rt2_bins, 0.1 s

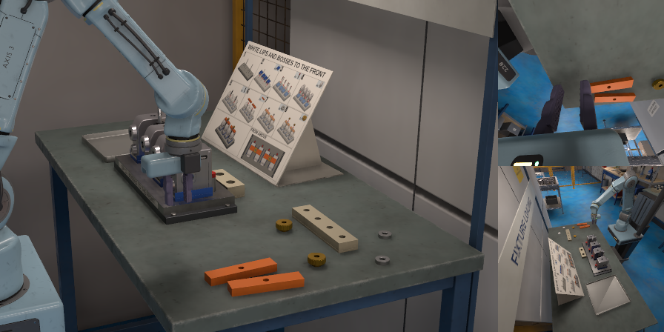R 439 -30 129, 0 0 -100, 100 4 0, 26. Base. Camera -63 -1404 707, 40 86 -33, 91 -42 0

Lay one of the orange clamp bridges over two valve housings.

0 134 118 123 128 128 149 103 128 128 128
